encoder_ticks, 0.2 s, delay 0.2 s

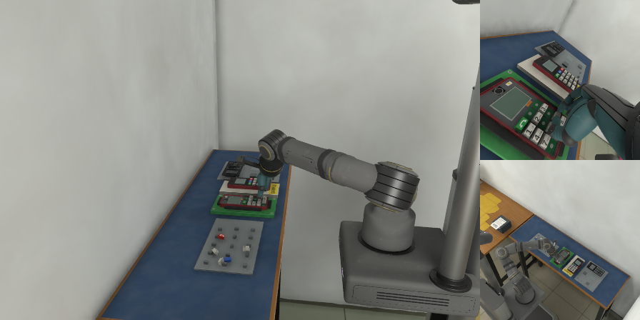R joints -85 69 -105 124 44 63 59, 412 -37 27, 19 8 -98, -3 -100 -8, 4, tips 15 26 90, 15 49 92, 6 36 58. Torso joints 401. Base. Camera 277 1026 538, 17 -92 -35, -98 -18 0
1080,2835,858,3459,2550,2760,2720,4,15,26,90,15,49,92,6,36,58,401,0,0,2048

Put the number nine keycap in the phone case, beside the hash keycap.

1099,2827,870,3446,2547,2761,2711,0,15,29,89,16,46,90,6,36,59,401,0,0,2048
